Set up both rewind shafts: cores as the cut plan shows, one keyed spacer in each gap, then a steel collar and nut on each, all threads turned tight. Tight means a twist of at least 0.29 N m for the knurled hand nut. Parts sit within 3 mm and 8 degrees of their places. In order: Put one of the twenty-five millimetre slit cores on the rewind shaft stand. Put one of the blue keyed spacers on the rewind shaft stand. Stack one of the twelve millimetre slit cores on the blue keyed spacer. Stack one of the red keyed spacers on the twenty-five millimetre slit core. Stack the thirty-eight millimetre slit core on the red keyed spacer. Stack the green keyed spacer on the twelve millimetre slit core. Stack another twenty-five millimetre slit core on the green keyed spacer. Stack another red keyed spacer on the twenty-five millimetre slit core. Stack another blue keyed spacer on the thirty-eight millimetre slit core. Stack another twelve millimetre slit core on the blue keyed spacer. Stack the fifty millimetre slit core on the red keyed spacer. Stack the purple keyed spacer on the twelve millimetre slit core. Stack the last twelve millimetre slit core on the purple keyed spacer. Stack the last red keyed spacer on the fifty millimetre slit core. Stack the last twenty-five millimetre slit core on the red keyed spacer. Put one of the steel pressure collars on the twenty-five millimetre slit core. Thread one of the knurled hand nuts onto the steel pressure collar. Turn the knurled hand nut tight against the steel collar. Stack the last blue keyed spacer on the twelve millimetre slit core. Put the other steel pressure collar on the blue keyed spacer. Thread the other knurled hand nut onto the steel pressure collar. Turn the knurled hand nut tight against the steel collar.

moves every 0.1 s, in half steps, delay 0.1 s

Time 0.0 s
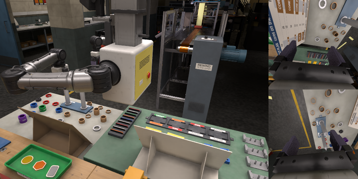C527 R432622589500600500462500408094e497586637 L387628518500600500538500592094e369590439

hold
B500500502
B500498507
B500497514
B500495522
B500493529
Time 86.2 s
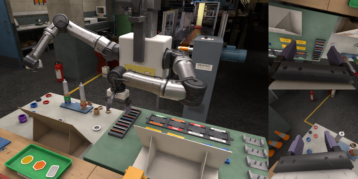C527 R323619571470544585594500533064e379545575 L483629439500600500409500542094e561591417

R500552500e497550500 L500554500e500548500
R500550500e497548500 L500550500e500546500
R500546500e500546500 L500544500e500544500
R500544500e500544500 L500542500e500544500
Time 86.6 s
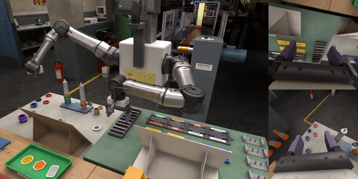C527 R323630571470544585594500533064e379555575 L483640439500600500409500542094e561601417

R500540500e502540501 L500540500e500542500
R500528500e504532501 L500528500e500534500
hold
hold
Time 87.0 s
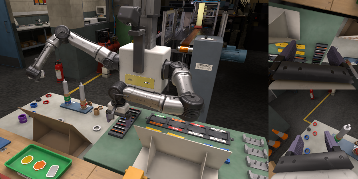C527 R323638571470544585594500533064e379563575 L483648439500600500409500542094e561609417

hold
hold
L500502500
R495504506496496499504
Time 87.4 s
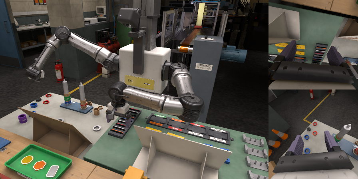C527 R323638571470544585594500533064e380563575 L483648439500600500409500542094e561610417

R486518527486486495500
R475536548477474491500
R467556565471468486500
R465570568469466485500
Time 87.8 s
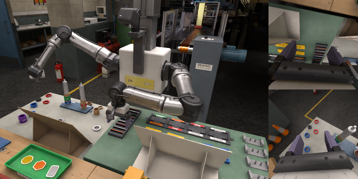C527 R320641576464552578591500542064e381563581 L483648438500600500409500542094e561610417

R467580565472468484500
R471586560477470484500
R472588559480472483500
R473592557480474483500
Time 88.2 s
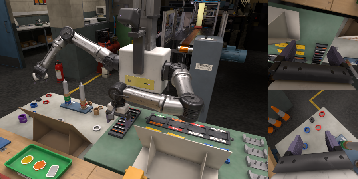C527 R313657589456570557579500561068e383567592 L483648439500600500409500542094e561610417

R474590556480476483500
R474592556482476484500
R474590556485476484500
R476592554486478485500
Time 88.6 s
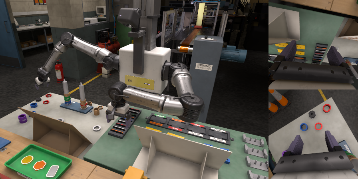C527 R308676600457581539567500574068e380577597 L483648439500600500409500542094e561610417

R476592550488480486500
R479596546489484487500
R481596540493488490500
R483590530496490492500
